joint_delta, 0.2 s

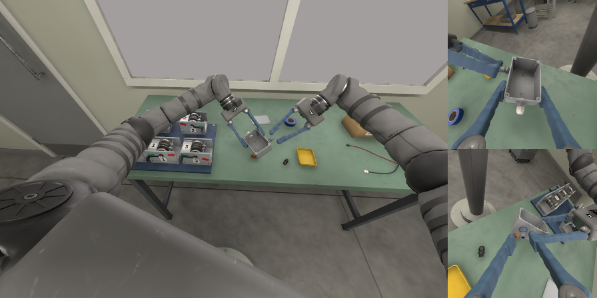R joints 79 14 -79 51 -93 114 1, 568 8 128, -47 57 -67, 20 81 56, 30. L joints 57 35 -52 79 -103 103 -138, 549 94 97, -23 -73 -64, -69 59 -43, 69. Camera 90 30 571, 58 25 -77, 39 -92 0

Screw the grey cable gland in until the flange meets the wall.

R494475485431526564149500 L477507517519510456424490
